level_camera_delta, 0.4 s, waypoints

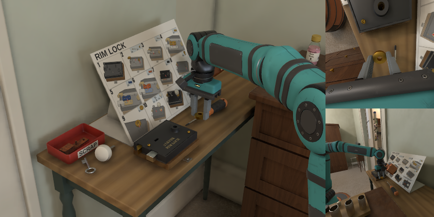R 122 654 1109, 0 100 0, -80 0 60, 33. Base. Camera 725, 0 50 87, 100 -1 0

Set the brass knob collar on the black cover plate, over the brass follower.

R427480442500500500490 B500500500
